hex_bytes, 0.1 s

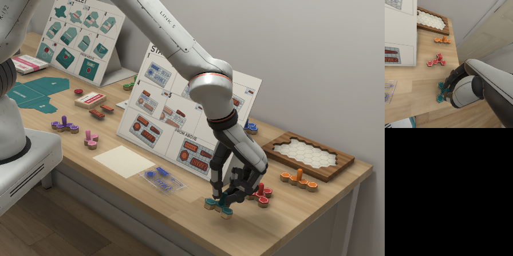R 89 713 1064, -31 95 -6, 93 31 18, 6, tips 22 54 176, 34 82 178, 9 80 178, -14 57 90, -30 56 81. Base. Camera 802, 1 46 89, 100 -2 0

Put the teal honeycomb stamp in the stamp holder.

8067F47F4800800800F958008008007F57E98078008008008008008007F88047EB800800800
